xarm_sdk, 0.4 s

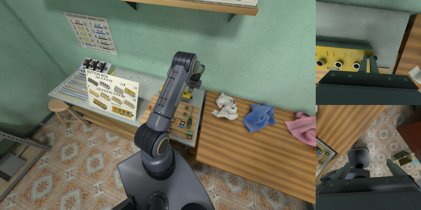R 375 -240 1176, 0 0 -100, 0 -100 0, 110. L 548 466 856, 0 0 -100, 64 -77 0, 8. Base. Head 60 55. Camera 9 63 1557, 29 49 -82, 86 -50 0
right.set_servo_cartesian([375.5, -240.0, 1175.9, 180.0, 0.1, -0.1])
right.set_gripper_position(850)
left.set_servo_cartesian([548.5, 466.2, 856.0, -179.9, 0.0, 40.0])
left.set_gripper_position(62)
base.move(0.0, 0.0, 0.0)
head.move(59.7, 55.2)

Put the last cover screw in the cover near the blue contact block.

right.set_servo_cartesian([375.7, -240.0, 1175.9, 180.0, 0.1, -0.1])
left.set_servo_cartesian([548.0, 465.7, 854.0, -179.9, -0.1, 40.0])
left.set_gripper_position(178)
base.move(-0.1, 0.0, 0.0)
